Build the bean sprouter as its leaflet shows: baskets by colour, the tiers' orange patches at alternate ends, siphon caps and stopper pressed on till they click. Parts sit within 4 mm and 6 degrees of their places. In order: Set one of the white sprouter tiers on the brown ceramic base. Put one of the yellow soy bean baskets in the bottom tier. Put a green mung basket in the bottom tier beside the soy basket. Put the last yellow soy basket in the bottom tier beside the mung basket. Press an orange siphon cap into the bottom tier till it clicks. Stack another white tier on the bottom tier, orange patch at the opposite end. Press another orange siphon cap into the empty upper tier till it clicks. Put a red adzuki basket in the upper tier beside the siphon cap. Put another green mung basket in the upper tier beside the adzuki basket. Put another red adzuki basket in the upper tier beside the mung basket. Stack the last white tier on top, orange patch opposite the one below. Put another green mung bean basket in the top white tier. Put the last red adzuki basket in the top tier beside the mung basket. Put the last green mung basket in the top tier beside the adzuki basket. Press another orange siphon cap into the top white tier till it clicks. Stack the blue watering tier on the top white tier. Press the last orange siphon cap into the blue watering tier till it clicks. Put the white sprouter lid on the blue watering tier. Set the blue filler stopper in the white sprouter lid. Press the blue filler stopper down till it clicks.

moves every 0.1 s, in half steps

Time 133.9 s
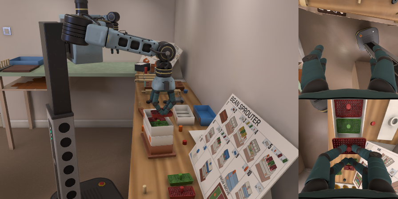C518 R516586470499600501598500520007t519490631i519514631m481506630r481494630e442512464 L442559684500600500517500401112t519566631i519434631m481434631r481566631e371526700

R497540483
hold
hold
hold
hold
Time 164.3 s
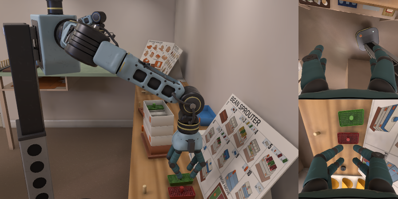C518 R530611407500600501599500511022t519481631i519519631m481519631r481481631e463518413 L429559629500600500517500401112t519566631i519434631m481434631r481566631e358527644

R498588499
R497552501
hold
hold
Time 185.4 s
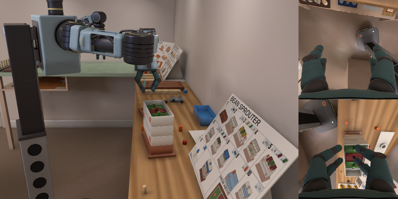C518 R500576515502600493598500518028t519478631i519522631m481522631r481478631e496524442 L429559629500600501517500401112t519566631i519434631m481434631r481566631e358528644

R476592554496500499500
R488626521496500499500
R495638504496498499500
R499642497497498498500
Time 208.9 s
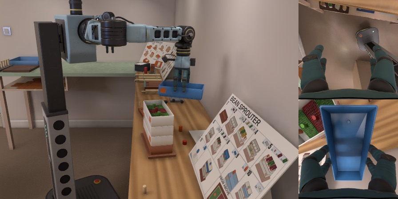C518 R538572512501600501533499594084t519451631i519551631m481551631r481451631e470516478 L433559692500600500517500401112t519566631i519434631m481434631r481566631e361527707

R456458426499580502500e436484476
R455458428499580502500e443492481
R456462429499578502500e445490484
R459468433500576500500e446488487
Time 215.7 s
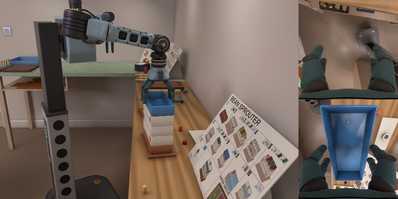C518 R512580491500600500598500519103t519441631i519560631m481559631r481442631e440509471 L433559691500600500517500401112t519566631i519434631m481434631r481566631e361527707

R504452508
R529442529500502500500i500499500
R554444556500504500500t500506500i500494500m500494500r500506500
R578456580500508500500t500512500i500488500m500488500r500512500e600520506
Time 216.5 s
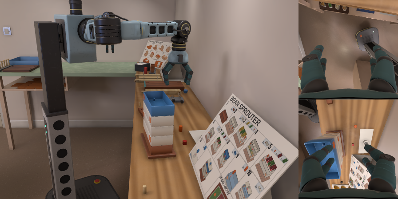C518 R535568514499600501599501511070t519458631i519544631m481544631r481456631e466514476 L433559692500600501517500401112t519566631i519434631m481434631r481566631e361527707

R564574570499514497500t500511500i500489500m500489500r500511500
R537610542499512497500t500512500i500489500m500489500r500511500
R518630520499512497500t500512500i500488500m500488500r500512500
R504640505499512497500t500512500i500488500m500488500r500512500
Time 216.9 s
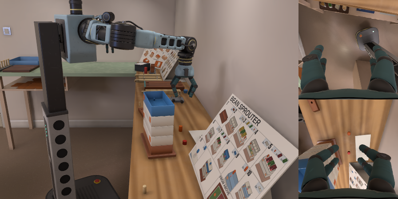C518 R542587522499600500600501503043t519472631i519532631m481531631r481469631e478519482 L433559692500600500517500401112t519566631i519434631m481434631r481566631e361527707

R497642501501512498500t500506500i500489500m500489500r500511500
R495640497501512498500t500504500i500494500m500494500r500506500
R495634497501512496500t500503499i500497499m500497499r500503499
R495612497501510496500t500501500i500498500m500498500r500502500
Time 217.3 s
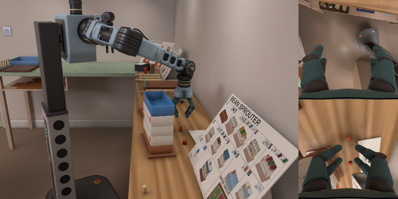C518 R542612522499600500600501495029t519478631i519524631m481523631r481477631e483524485 L433559692500600500517500401112t519566631i519434631m481434631r481566631e361527707

R495584497499506497500m500499500
R495550497r500501500
Ri500499500
hold
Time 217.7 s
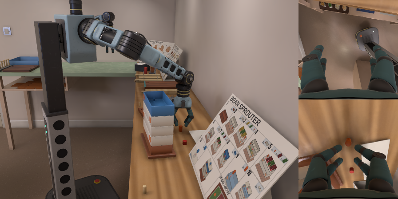C518 R542621522500600500600500493029t519478631i519523631m481522631r481478631e485527488 L433559692500600500517500401112t519566631i519434631m481434631r481566631e361527707

hold
hold
hold
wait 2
R500514500
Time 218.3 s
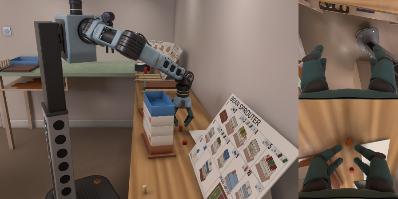C518 R542621522500600500600500493028t519478631i519522631m481522631r481478631e485527488 L433559692500600500517500401112t519566631i519434631m481434631r481566631e361527707

R499530502501502498500
R499540502
R498538503t500506500i500494500m500495500r500505500
R499524502
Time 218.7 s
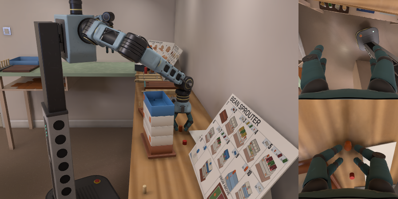C518 R542627522500600500600500492024t519480631i519520631m481521631r481480631e486530489 L433559692500600500517500401112t519566631i519434631m481434631r481566631e361527707

R499512502t500506500m500495500r500505500
Rt500506500i500494500m500494500r500505500
Rt500506500i500494500m500495500r500505500
Rt500501500i500499500m500495500r500505500
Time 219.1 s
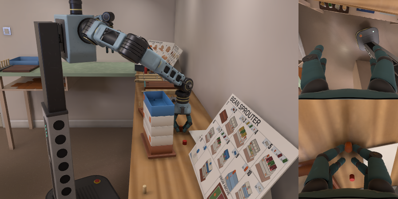C518 R542628522500600500600500492014t519486632i519516632m481514631r481486631e487531490 L433559692500600500517500401112t519566631i519434631m481434631r481566631e361527707

Rm500494500r500505500
Rm500495500r500505500
Rm500494500r500505500
Rm500494500r500505500
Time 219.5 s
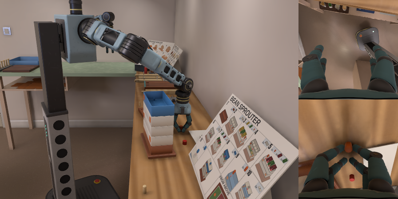C518 R542628523500600500600500492016t519485632i519517632m481509631r481491631e487531490 L433559692500600500517500401112t519566631i519434631m481434631r481566631e361527707

Rm500495500r500505500
Rt500504499i500495499m500497499r500502499
Rt500507497i500490496m500494496r500507496
Rt500509496i500486495m500490494r500510494
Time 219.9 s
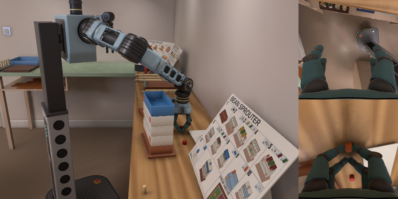C518 R542628522500600500600500492013t519486631i519516631m481506631r481493631e487531490 L433559692500600500517500401112t519566631i519434631m481434631r481566631e361527707

R498494499
R497470501500498500500t500508497m500490495
R497440501500496500500r500509496
R497410498500494500500
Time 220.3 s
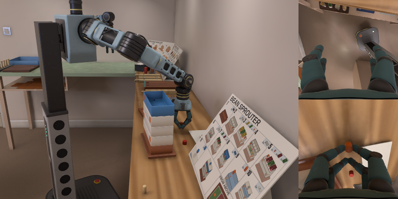C518 R542622523501600500600499494013t519487631i519516631m481505630r481494630e486529488 L433559692500600500517500401112t519566631i519434631m481434631r481566631e361527707

R497390498500492500500
R497380501500490500500
R497378501499490502500
R498378499499490502500
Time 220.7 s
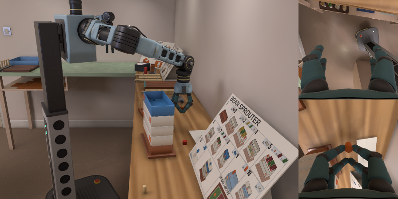C518 R542601522501600500600499500013t519487631i519516631m481505630r481494630e481522484 L433559692500600500517500401112t519566631i519434631m481434631r481566631e361527707

R497378498501490503500
R489378495501490503500
R476380489501490503500
R450390473499488502500e445478470
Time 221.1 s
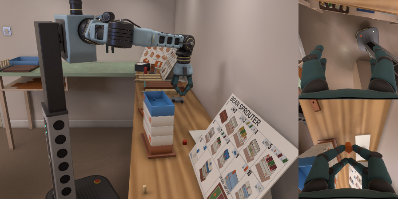C518 R540580521501600500600499506013t519487631i519516631m481505630r481494630e476517480 L433559692500600500517500401112t519566631i519434631m481434631r481566631e361527707

R420404458500488500500e417474462
R391426443499488502500e390472459
R377444435501488503500e374472465
R382466439501490503500
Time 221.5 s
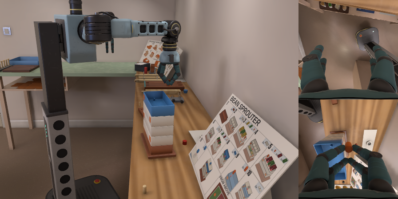C518 R525568512502600500599498512013t519487631i519516631m481505630r481494630e458512473 L433559691500600500517500401112t519566631i519434631m481434631r481566631e361527707

R398486447501490503500
R428514463
R455532477499494504500
R478532490
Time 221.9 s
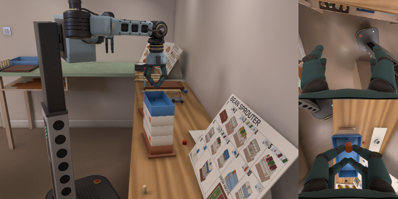C518 R510569505501600500598499518013t519487631i519516631m481505630r481494630e441509471 L432559692500600500517500401112t519566631i519434631m481434631r481566631e361527707

R492518494501498503500
R497504498
hold
hold
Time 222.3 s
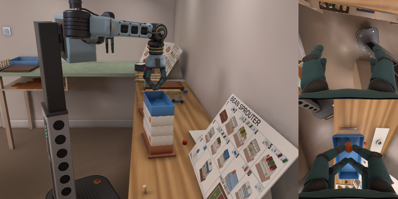C518 R509571504500600500598500518013t519487631i519516631m481505630r481494630e440509471 L433559692500600500517500401112t519566631i519434631m481434631r481566631e361527707

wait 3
R498500499
Rt500507498i500486495
hold
hold
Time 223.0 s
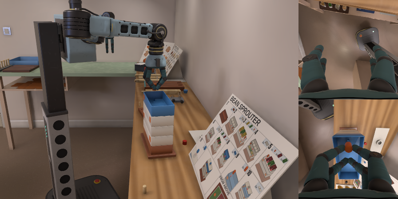C518 R509571504500600500598500518013t519486631i519515631m481505630r481494630e440509471 L433559692500600500517500401112t519566631i519434631m481434631r481566631e361527707

R498520499
R498540499
R498548499
R498542499
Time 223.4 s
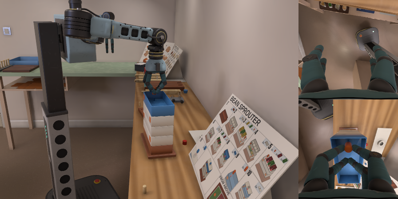C518 R509576504500600500598500518013t519486631i519515631m481505630r481494630e441509472 L433559692500600500517500401112t519566631i519434631m481434631r481566631e361527707

R498534499
R498526499
R497516501
hold
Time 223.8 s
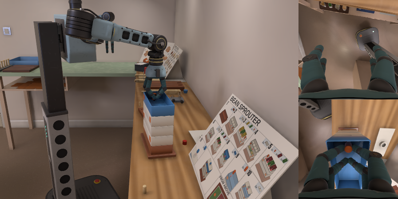C518 R510582504500600500598500518013t519486631i519515631m481505630r481494630e443508472 L433559692500600500517500401112t519566631i519434631m481434631r481566631e361527707

hold
hold
R498500499t500509496i500484493m500488494r500512494
R498504499t500514495i500478490m500483491r500517491
R498508499t500514494i500478489m500482490r500518490
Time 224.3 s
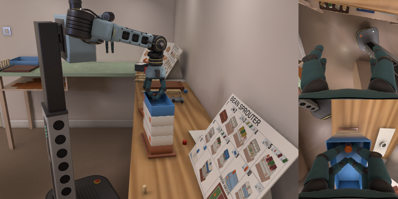C518 R510582504500600500598500518012t519487631i519515631m481505630r481494630e443508472 L433559692500600500517500401112t519566631i519434631m481434631r481566631e361527707

R498510499
R498512499i500477489m500482490
R498512499
R498516499
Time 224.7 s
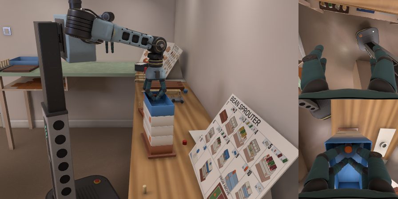C518 R509583504500600501598500518011t519487631i519514631m481505630r481494630e443508472 L432560692500600500517500401112t519566631i519434631m481434631r481566631e361527707

hold
R501500498500500500500
R499500497
hold
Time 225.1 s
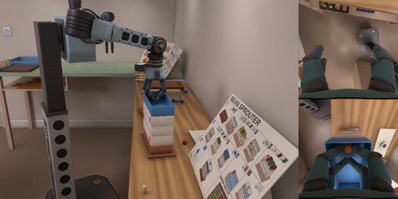C518 R509583504500600501598499518011t519487631i519514631m481505630r481494630e443508472 L432560692500600500517500401112t519566631i519434631m481434631r481566631e361527707

hold
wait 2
R498502499497498501500t500513495i500479490m500483490r500517491
Rt500506498i500490496m500492496r500508496
R498500499t500499500i500501500m500501500r500499500
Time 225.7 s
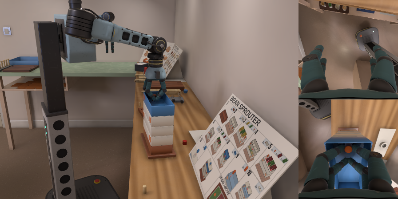C518 R510583504500600500598500519012t519487631i519515631m481505630r481494630e443508472 L433559692500600500517500401112t519566631i519434631m481434631r481566631e361527707

Rt500498500i500502500m500502500r500498500
Rt500496500i500504500m500504500r500496500
Rt500491500i500509500m500514500r500487500
R498494499t500490500i500509500r500487501
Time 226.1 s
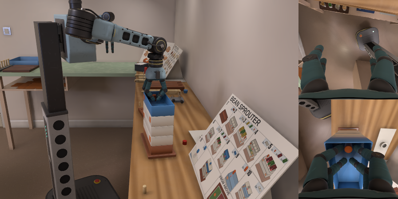C518 R510583504500600500598500519025t519480631i519521631m481513631r481487630e443508472 L433559692500600500517500401112t519566631i519434631m481434631r481566631e361527707

R498470499t500496500i500504500m500512501
R500440500i500501500
R512416501500504500500r500497500
R532410500500512500500t500494500i500505500m500508500r500492500
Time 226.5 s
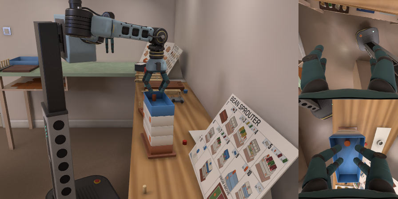C518 R511573504500600500598500517029t519478631i519523631m481521631r481479631e442508472 L433559692500600500517500401112t519566631i519434631m481434631r481566631e361527707

R577440497500534500500t500490500i500510500m500511500r500488500
R620480495500556500500i500509500m500510500
R649510495500572500500
R659524495498578499500
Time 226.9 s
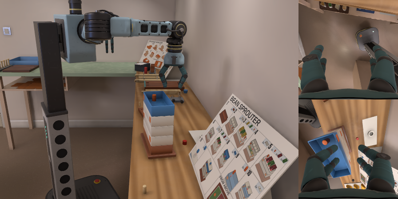C518 R532569503499600500599501484047t519468631i519532631m481531631r481468631e458510474 L433559692500600500517500401112t519566631i519434631m481434631r481566631e361527707

R655530492498580496500
R648538489498580496500
R619568489498580496500
R586602491498580496500
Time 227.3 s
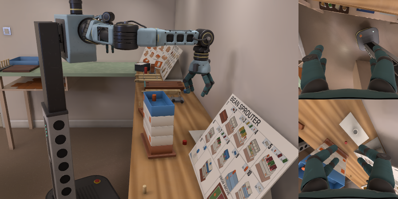C518 R556578502498600501579502439048t519468631i519532631m481532631r481468631e481519484 L433559692500600500517500401112t519566631i519434631m481434631r481566631e361527707

R549632492496580495500
R521648495496578495500
R505654496496578495500
R497652498498576496500e523542530
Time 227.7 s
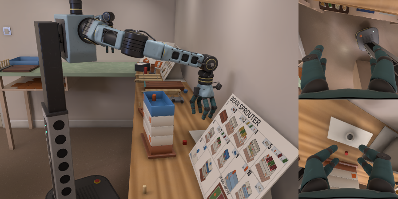C518 R561604501499600500542500409048t519468631i519532631m481532631r481468631e488527490 L433559691500600500517500401112t519566631i519434631m481434631r481566631e361526707

R497630498498566496500e522540532
R498600499498550496500e520534531
R498558499498530496500
R496526499499514497500
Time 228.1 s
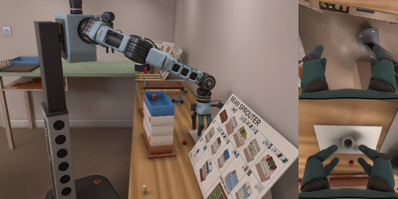C518 R561620501499600499515499401048t519468631i519532631m481532631r481468631e492533496 L433559692500600500517500401112t519566631i519434631m481434631r481566631e361526707

R496506499
hold
hold
hold
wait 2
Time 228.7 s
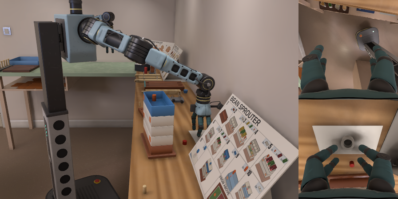C518 R561621501500600499514499401048t519468631i519532631m481532631r481468631e492533496 L433559692500600500517500401112t519566631i519434631m481434631r481566631e361526707

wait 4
R497496501
hold
hold
hold
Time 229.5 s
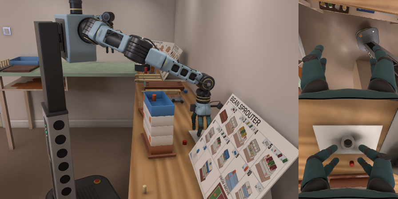C518 R561620501500600499514499401048t519468631i519532631m481532631r481468631e491533495 L433559691500600500517500401112t519566631i519434631m481434631r481566631e361526707

R500514500
R500530500500502500500
R500540500
R499538502t500505500i500495500m500495500r500505500
